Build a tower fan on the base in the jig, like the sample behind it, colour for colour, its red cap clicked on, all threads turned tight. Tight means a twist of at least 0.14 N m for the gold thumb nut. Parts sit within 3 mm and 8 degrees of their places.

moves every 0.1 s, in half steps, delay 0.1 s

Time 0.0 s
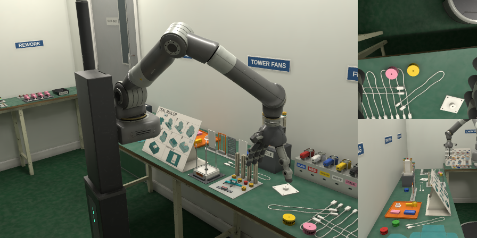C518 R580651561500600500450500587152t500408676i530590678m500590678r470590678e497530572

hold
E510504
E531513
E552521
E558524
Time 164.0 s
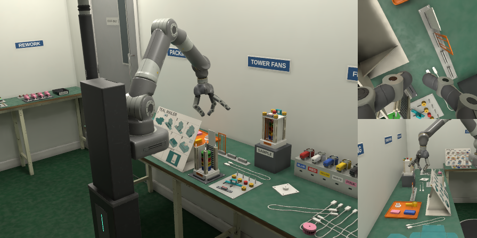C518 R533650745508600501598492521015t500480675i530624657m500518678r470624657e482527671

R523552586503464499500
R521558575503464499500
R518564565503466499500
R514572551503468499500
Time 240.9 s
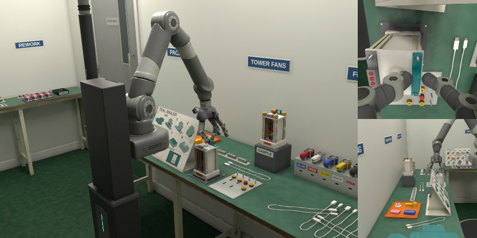C518 R533669691509600496578496562014t500480676i530595676m500517679r470595676e483519657

hold
R500482500t500492500i500510495m500508499r500510495
R504464495t500491500i500517491r500516491
R517472474502506501500t500493500i500521487m500507500r500517490
R534496450501514503500i500518487r500515490
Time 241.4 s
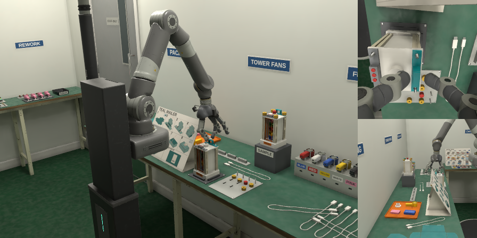C518 R533665691509600496578496562024t500475676i530604672m500523678r470603672e482517654

R547518438501526504500i500510492r500512492
R551534433501534504500i500508493r500509493
R552542429503534503500r500507494
R554546423504532501500
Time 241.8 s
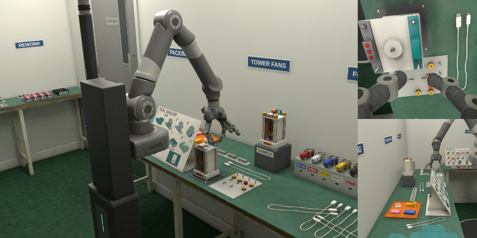C518 R542668678505600495588497547030t500472676i530621660m500525678r470620661e488519651

R555548421502530501500
R554550423501528503500i500501499
R555552426504528501500
R553554425504530501500
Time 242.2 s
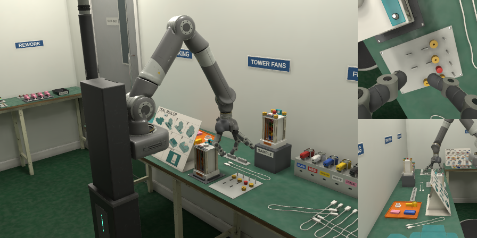C518 R554678662502600496597499525030t500472676i530624657m500525678r470624657e502525649

R549554430504534501500
R545558437504534501500
R537562447503526499500
R530562457503518499500
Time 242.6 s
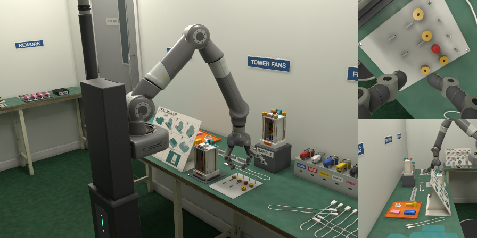C518 R564689648500600499600500503030t500472676i530624657m500525678r470624657e518535642

R517550474503512499500
R508532490501508498500
R501514498
R500504500500502500500
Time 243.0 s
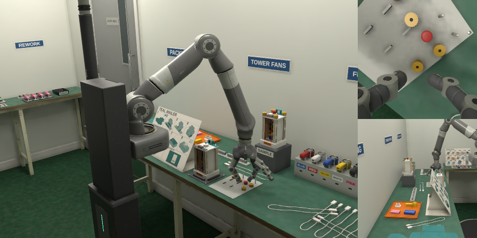C518 R569702640500600500599500489030t500472676i530624657m500525678r470624657e527544638

hold
R500500500
hold
R497506501
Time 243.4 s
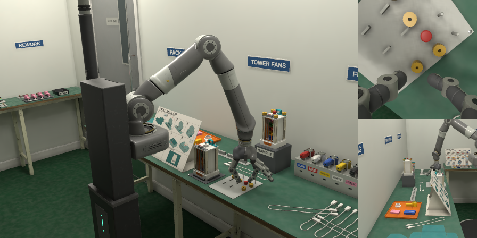C518 R570703640499600500599501488030t500472676i530624657m500525678r470624657e527544638

R498516499
R500524500
R502528501
R500530500
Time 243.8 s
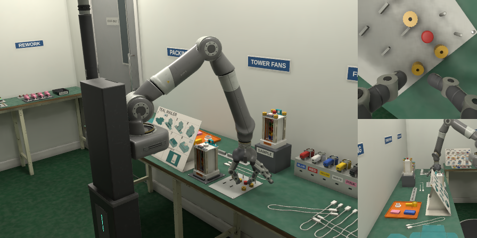C518 R569706640500600500599501489030t500472676i530624657m500525678r470624657e529547639

R498528499
R498520499
R500512500
R500506500
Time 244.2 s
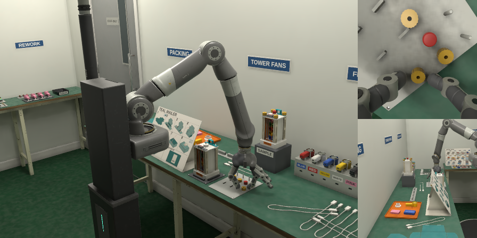C518 R569712640499600500599501489030t500472676i530624657m500525678r470624657e532551639

hold
hold
Rt500504500m500496500
Rt500505500m500495500
Rm500495500
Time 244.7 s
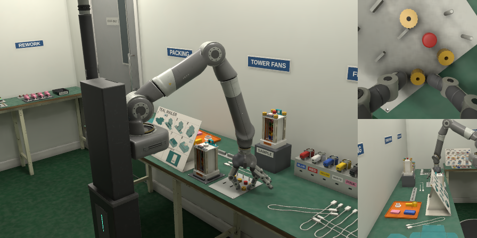C518 R569712640500600500599500489027t500473676i530624657m500524678r470624657e532552639

Rt500505500m500495500
Rt500505500m500495500
Rt500502500m500498500
Rt500502499i500499501m500495498r500499501
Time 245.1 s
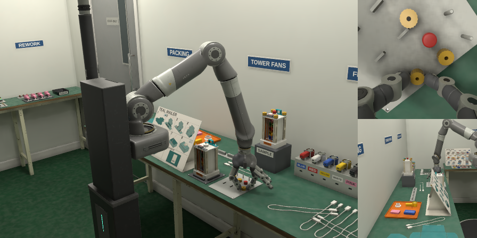C518 R569712640500600500599500489019t500478676i530624657m500520679r470624657e532552639

Rt500505498i500495505m500489496r500496504
Rt500508497i500493506m500486494r500493506
Ri500493506m500487495r500492506
Rt500509497i500492506m500487495r500492506
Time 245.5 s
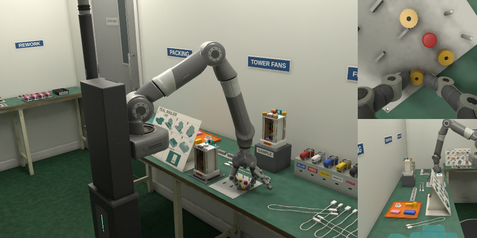C518 R569712640500600500599500489017t500478676i530619662m500518678r470619661e532552639

Ri500492506r500492506
Ri500492506r500492505
R500496500i500492505r500492505
R500482500i500492505r500492505
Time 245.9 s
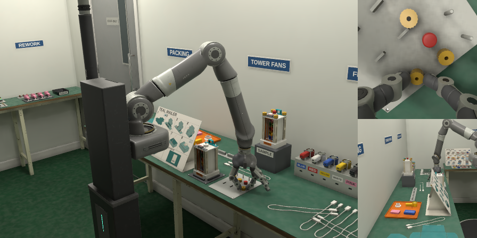C518 R569712640500600500599500489017t500478676i530610668m500518678r470609668e532552639

R497464501500506500500i500494504r500492505
R486440510500522500500i500493504r500492505
R469422521500538500500i500496502r500492504
R460424531498550499500
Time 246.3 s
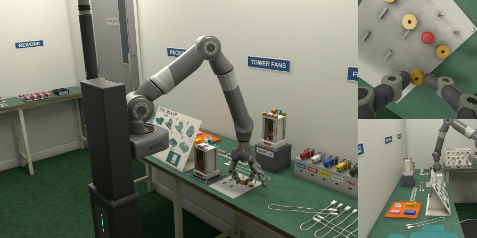C518 R567702641500600501597500477017t500478676i530602674m500518678r470600674e527545640

R455436533500560500500i500498501
R449440537500566500500
R444440540499568502500
R438440546499564502500
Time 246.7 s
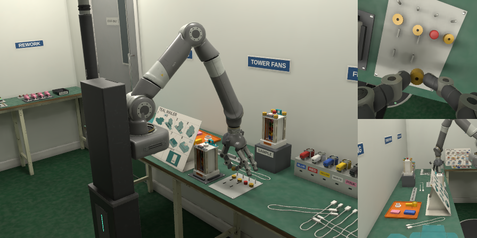C518 R557687649501600500576500435017t500478676i530599675m500518678r470596676e512532649

R435440547499562502500
R438444544499560502500
R441448541499558502500
R444450540499560502500
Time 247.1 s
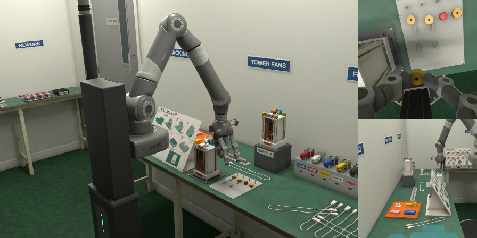C518 R544676657501600500543500410017t500478676i530599675m500518678r470596676e492523657

R446454539500562500500
R450458536500556500500
R455462533499544502500
R463470527499530502500
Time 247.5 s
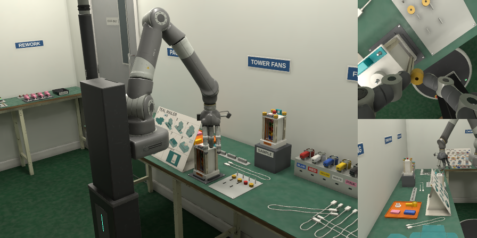C518 R531664667501600501494501400017t500478676i530599675m500518678r470596676e473517658

R474482521499514502500
R483490511499506502500
hold
hold
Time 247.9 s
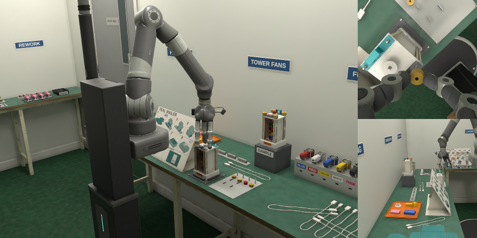C518 R526660671500600500483500401017t500478676i530599675m500518678r470596676e466514657

hold
R500500500
R500502500
R500506500
R500510500
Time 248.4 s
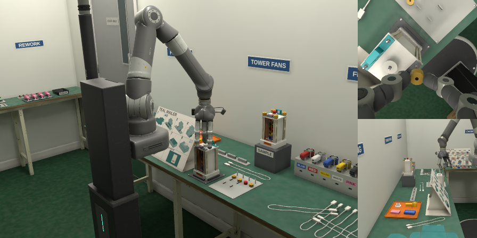C518 R526661671500600500483500401017t500478676i530599675m500518678r470596676e466514657

R499510502
R497510501t500510496i500499500m500488496r500498501
R498512499
R500512500
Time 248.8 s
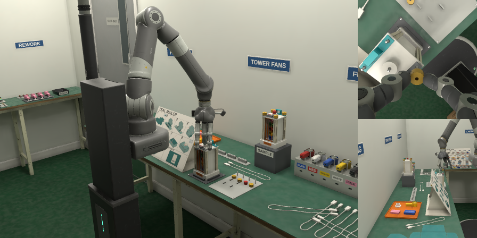C518 R526663671500600500483500401017t500478676i530598675m500518678r470596676e467515658

R500510500t500509497i500497501
R499510502
R498510499
R500510500
